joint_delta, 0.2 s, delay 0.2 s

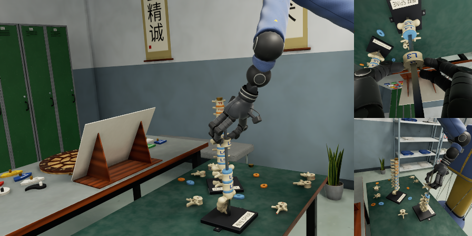R joints 127 -2 -115 124 -65 -10 136, 632 148 303, 53 1 -85, 19 97 13, 38, tips 0 -32 158, 15 32 160, -15 26 158. Torso joints 644. Base. Camera 55 1116 596, 62 -77 -18, -79 -61 -7

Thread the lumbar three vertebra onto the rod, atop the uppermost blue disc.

R446470456492511434519485t500503499i500493498m500500500
